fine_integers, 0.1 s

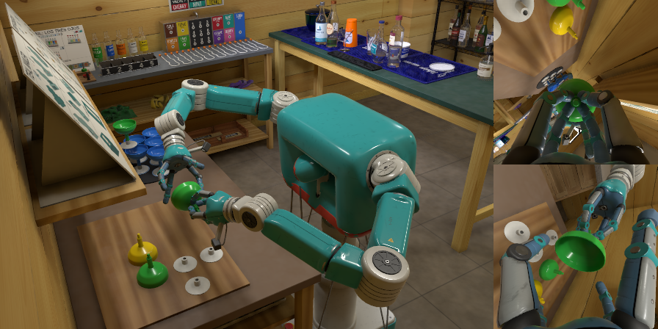R 528 -12 222, 17 84 -52, 88 11 46, 100, tips 0 -57 123, 96 0 108, 0 57 123, -94 0 110. L 523 67 210, 41 -86 -30, 90 44 -1, 11, tips 0 13 122, 12 0 123, 0 -11 122, -11 0 122. Base. Camera 802 993 871, -37 -79 -49, -89 45 -5
52788,-1209,22211,-13880,-20173,-12630,9983,0,-5663,12310,9640,0,10843,0,5660,12331,-9432,0,11026,52270,6675,21023,10283,16531,-7675,1058,0,1284,12229,1222,0,12256,0,-1115,12221,-1137,0,12233,0,0,0

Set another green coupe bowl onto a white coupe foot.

53086,495,21771,-13692,-20071,-12756,9432,0,-5263,12310,9585,0,10882,0,5260,12331,-9714,0,10745,52277,6689,21024,10281,16525,-7678,0,0,414,11800,-178,300,11456,200,-279,11740,-231,300,11737,-2,0,0
